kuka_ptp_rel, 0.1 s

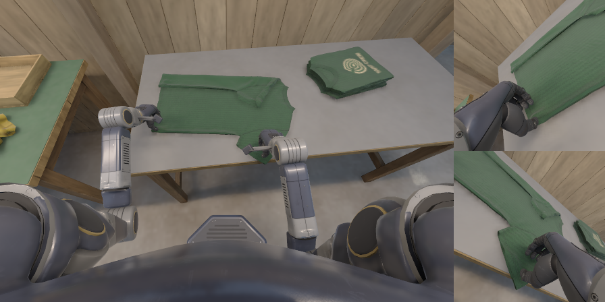R joints 30 -7 -40 118 -8 -75 6, 416 -141 39, 2 0 -100, 100 3 2, 30, tips 15 24 124, 21 69 125, 4 69 125, -12 70 122, -28 72 109. L joints 51 23 -42 92 22 -67 -9, 542 302 37, 8 0 -100, -100 4 -8, 27, tips 15 -26 124, 21 -68 126, 4 -68 125, -12 -69 122, -28 -71 109. Torso joints 587. Base. Head 0 62. Camera 97 1 629, 47 0 -88, 0 -100 0

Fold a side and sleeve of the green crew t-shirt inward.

R: PTP_REL {A1 0.02, A2 -0.07, A3 0.08, A4 -0.18, A5 0.03, A6 0.24, A7 -0.08}
R: GRIP(30.2)
L: PTP_REL {A1 -0.17, A2 0.07, A3 -0.06, A4 -0.12, A5 -0.29, A6 -0.14, A7 0.34}
L: GRIP(27.7)
